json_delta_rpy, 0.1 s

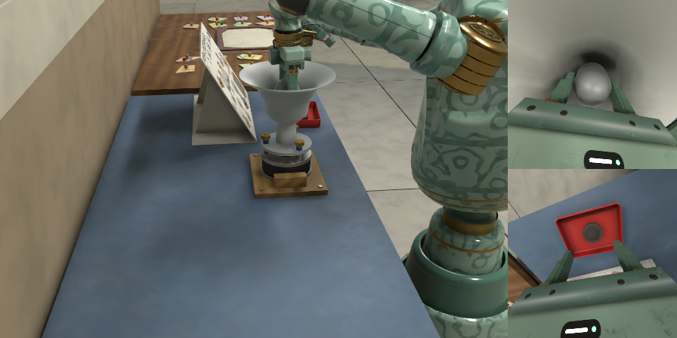R 536 -340 126, 0 0 -100, -35 94 0, 75. L 460 33 231, -1 -1 -100, -55 84 0, 63. Base. Camera 86 1215 688, 32 -82 -47, -93 -36 -1

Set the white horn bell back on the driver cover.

{"left": {"position": {"x": -0.4, "y": 0.4, "z": -0.1}, "rotation": {"roll": -0.1, "pitch": -0.1, "yaw": -12.7}, "grip": 0.48}}
